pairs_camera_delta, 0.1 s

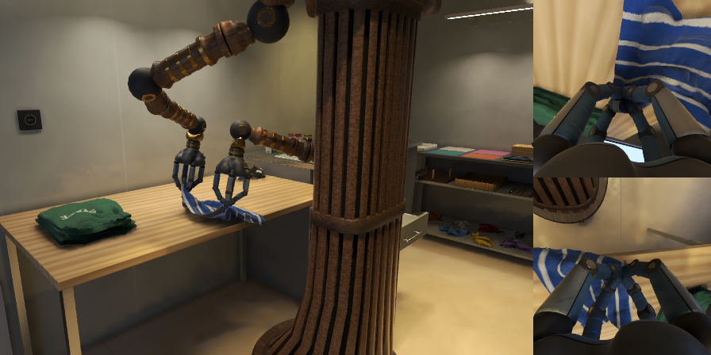R -151 97 1446, -18 98 3, -98 -18 -4, 1, tips 0 -11 173, 10 0 172, -2 9 172, -10 -2 172. L -354 50 1640, -18 98 3, 88 15 46, 2, tips 0 11 175, 9 1 173, 2 -10 174, -10 2 174. Base. Camera 1319, 0 -98 -22

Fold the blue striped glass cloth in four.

R: position x=-5 y=+7 z=-4 rotation rx=+0.0 ry=+0.0 rz=+0.3 grip=-1 thumb thumb_x=+0 thumb_y=+18 thumb_z=-14 index index_x=-29 index_y=+0 index_z=-22 middle middle_x=+2 middle_y=-30 middle_z=-24 ring ring_x=+29 ring_y=+2 ring_z=-22 | L: position x=-6 y=+7 z=-4 rotation rx=+0.1 ry=+0.0 rz=+0.0 grip=-2 thumb thumb_x=+0 thumb_y=-22 thumb_z=-16 index index_x=-31 index_y=-1 index_z=-26 middle middle_x=-1 middle_y=+34 middle_z=-28 ring ring_x=+33 ring_y=-3 ring_z=-28 | base forward=+0 left=+0 turn_left=+0.0
